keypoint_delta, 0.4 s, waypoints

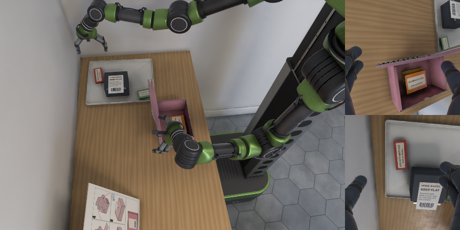R -357 918 937, -2 100 8, 96 0 27, 111, tips 0 -65 145, 12 63 147, -12 63 147. L -15 919 477, -46 80 38, 8 -38 92, 121, tips 0 70 145, 12 -68 146, -12 -68 146. Base. Camera 1123, 4 85 53, 100 -4 0

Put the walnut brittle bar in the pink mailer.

R500602499504499502495499500i500500500m500499500 L500499500499502496500498505t500500500i500500500m500500500 B500500500
